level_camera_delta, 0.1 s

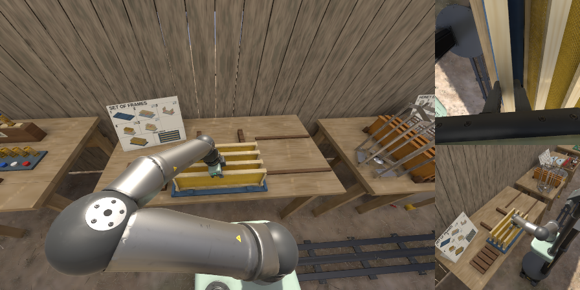R 17 617 342, 29 96 2, -6 0 100, 18. Base. Camera 762, 0 77 64, 100 0 0

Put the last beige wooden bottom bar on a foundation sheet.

R501507500500500500482 B500500500
